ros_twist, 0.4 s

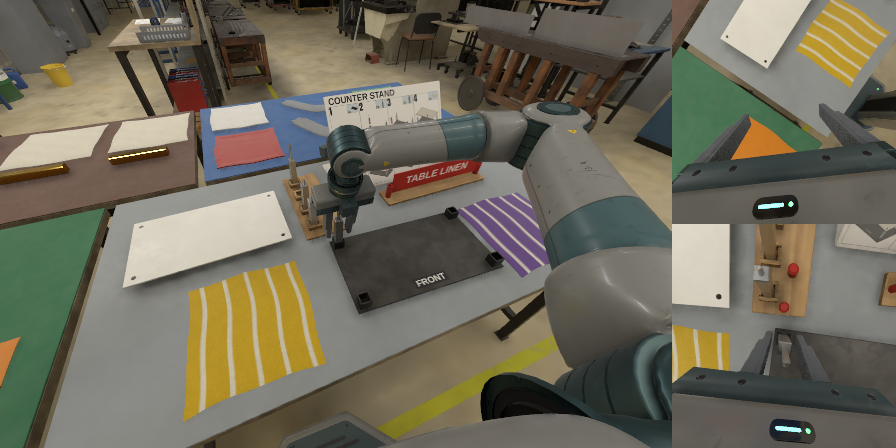R 558 -173 67, 21 0 -98, 0 -100 0, 44. L 407 434 256, 24 -24 -94, -70 -71 0, 128. Base. Camera 131 -24 553, 66 -22 -72, -31 -95 0

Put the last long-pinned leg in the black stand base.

right_twist: {linear: {x: 0.008, y: -0.002, z: 0.160}, angular: {x: 0.00, y: 0.00, z: 0.00}}
right_gripper: {position: 0.044}
left_twist: {linear: {x: 0.000, y: 0.000, z: 0.000}, angular: {x: 0.00, y: 0.00, z: 0.00}}
left_gripper: {position: 0.128}
cmd_vel: {linear: {x: 0.000, y: 0.000}, angular: {z: 0.000}}
